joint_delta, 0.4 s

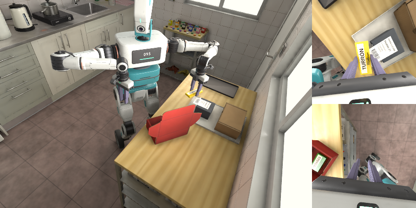R joints 117 58 -104 137 -73 87 -43, 299 -209 164, 0 -1 -100, -87 -49 1, 32. L joints 87 74 -80 128 -86 97 -26, 345 307 130, -1 1 -100, 98 18 -1, 47. Torso joints 335. Base. Camera 1111 -421 932, -64 35 -69, 41 91 8

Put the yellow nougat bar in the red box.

R500501500500501500499500 L515271479387487498541497 B500500500
